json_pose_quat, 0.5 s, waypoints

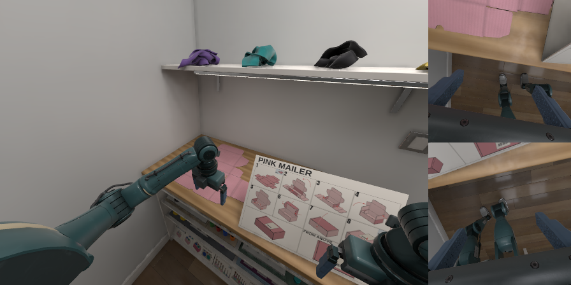R 293 -211 192, 0 2 -100, -21 -98 -1, 110. L 456 163 149, 6 -2 -100, -30 -95 0, 110. Base. Head 19 31. Camera 113 27 591, 81 28 -51, 32 -95 0
{"right": {"position": [0.293, -0.211, 0.192], "rotation": [0.007, -0.994, 0.108, 0.003], "gripper": 0.110}, "left": {"position": [0.456, 0.163, 0.149], "rotation": [0.006, 0.988, -0.151, 0.031], "gripper": 0.110}, "base": [0.000, 0.000, 0.000], "head": [0.329, 0.536]}

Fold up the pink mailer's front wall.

{"right": {"position": [0.295, -0.209, 0.192], "rotation": [0.006, -0.994, 0.108, 0.004]}, "left": {"position": [0.457, 0.164, 0.148], "rotation": [0.007, 0.988, -0.151, 0.030]}, "base": [0.050, 0.052, 0.017]}
